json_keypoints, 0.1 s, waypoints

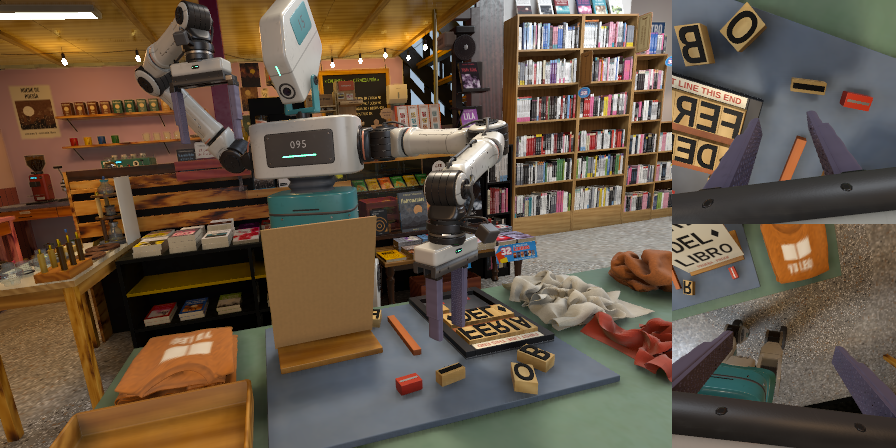R 338 -156 483, 0 0 -100, 0 -100 0, 128. L 502 362 88, -1 -1 -100, 76 -65 0, 59. Base. Camera 1127 297 423, -96 -20 -20, -19 98 -8
{"right": {"points": [337.9, -156.3, 603.1, 338.0, -82.3, 483.0, 338.0, -230.3, 483.1]}, "left": {"points": [502.6, 363.0, 208.2, 531.6, 336.5, 88.2, 471.9, 388.0, 88.3]}, "base": [0.0, 0.0, 0.000]}

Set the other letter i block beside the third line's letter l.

{"right": {"points": [337.5, -156.9, 602.8, 337.4, -82.8, 482.9, 337.4, -230.8, 482.8]}, "left": {"points": [541.7, 362.8, 203.2, 566.0, 331.3, 83.3, 517.8, 393.6, 83.0]}}
